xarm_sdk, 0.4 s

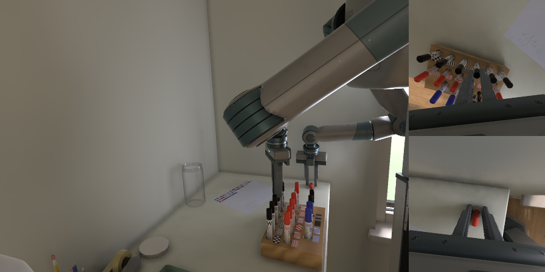R 114 -441 16, -8 -19 -98, -92 38 0, 26. L 338 -81 142, 0 0 -100, 10 -100 0, 16. Base. Camera 476 742 530, 12 -97 -21, -99 -11 -8
right.set_servo_cartesian([114.0, -441.5, 15.5, -179.9, -11.8, -112.6])
right.set_gripper_position(174)
left.set_servo_cartesian([338.3, -80.8, 141.7, 179.9, 0.0, 5.6])
left.set_gripper_position(104)
base.move(0.0, 0.0, 0.0)

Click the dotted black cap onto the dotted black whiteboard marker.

right.set_servo_cartesian([113.9, -441.4, 15.7, -179.9, -11.9, -112.6])
left.set_servo_cartesian([337.3, -80.1, 128.8, 180.0, 0.0, 5.7])
left.set_gripper_position(0)
